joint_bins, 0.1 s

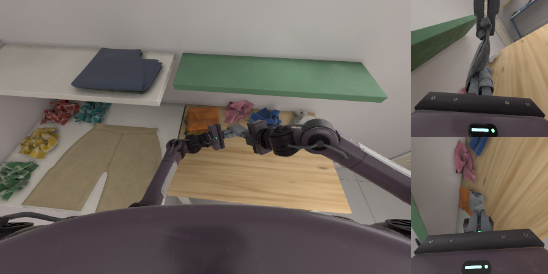R joints 20 65 -39 132 -48 -43 5, 455 -166 241, 60 24 -76, -71 -28 -65, 6. L joints 10 -8 -8 66 -57 -3 120, 519 -139 172, 38 -92 -7, -67 -22 -71, 4. Torso joints 860. Base. Head 0 58. Camera 124 -2 756, 53 0 -85, 0 -100 0

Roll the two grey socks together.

127 128 127 127 131 128 126 16 128 127 129 128 127 125 135 0 128 128 128 128 128 128
